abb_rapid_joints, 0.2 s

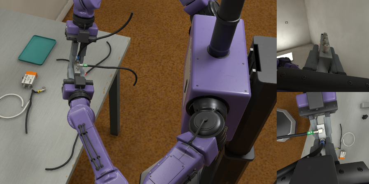R joints 134 27 65 97 -28 -73 -33, 496 -4 1151, 14 36 -92, 91 31 26, 16. L joints 73 57 97 117 5 -15 -114, 506 3 1109, 31 -95 0, 92 30 26, 24. Torso joints 765. Camera 231 833 2049, 4 -63 -78, -99 -11 4
T_ROB_R: MoveAbsJ [133.8,27.0,64.8,96.9,-28.1,-73.0,-32.7], vmax, fine, tool0;
T_ROB_R: g_MoveTo 15.7;
T_ROB_L: MoveAbsJ [72.9,57.0,96.8,116.5,4.6,-14.9,-114.1], vmax, fine, tool0;
T_ROB_L: g_MoveTo 24.1;
Set_torso [764.8];

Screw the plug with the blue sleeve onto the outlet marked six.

T_ROB_R: MoveAbsJ [127.6,22.8,70.5,87.7,-22.9,-87.7,-55.3], vmax, fine, tool0;
T_ROB_L: MoveAbsJ [72.8,57.0,97.0,116.6,4.7,-15.0,-114.1], vmax, fine, tool0;
T_ROB_L: g_MoveTo 0.4;
